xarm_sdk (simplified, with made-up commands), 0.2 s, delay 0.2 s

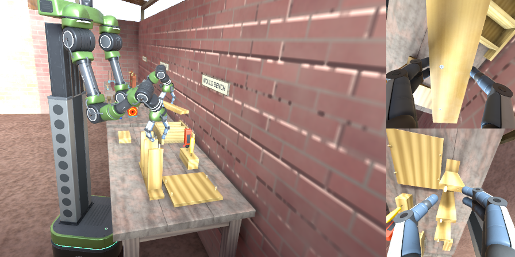R 528 -388 312, 0 0 -100, -80 -60 0, 46, tips 0 -33 146, 12 30 147, -12 30 147. L 489 179 349, -3 2 -100, 70 72 -1, 68, tips 0 43 145, 12 -43 146, -12 -43 146. Base. Camera 720 -1508 745, -2 95 -31, 100 5 8
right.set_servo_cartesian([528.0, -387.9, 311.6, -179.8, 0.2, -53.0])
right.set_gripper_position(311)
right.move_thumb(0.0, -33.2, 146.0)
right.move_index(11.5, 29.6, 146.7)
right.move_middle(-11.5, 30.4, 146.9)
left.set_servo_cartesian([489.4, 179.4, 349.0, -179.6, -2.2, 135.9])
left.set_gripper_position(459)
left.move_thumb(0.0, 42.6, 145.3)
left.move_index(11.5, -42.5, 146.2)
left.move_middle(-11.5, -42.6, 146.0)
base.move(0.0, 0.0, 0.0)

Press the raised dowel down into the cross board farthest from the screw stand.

right.set_servo_cartesian([527.2, -388.1, 304.1, -179.8, 0.1, -53.0])
right.set_gripper_position(71)
right.move_thumb(0.0, -12.8, 146.0)
right.move_index(11.5, 11.7, 146.7)
right.move_middle(-11.5, 12.3, 146.9)
left.set_servo_cartesian([489.2, 179.4, 350.2, -179.6, -2.2, 135.9])
left.set_gripper_position(358)
left.move_thumb(0.0, 6.8, 137.0)
left.move_index(11.5, -11.3, 138.5)
left.move_middle(-11.5, -11.3, 139.3)
base.move(-0.1, -0.1, 0.0)
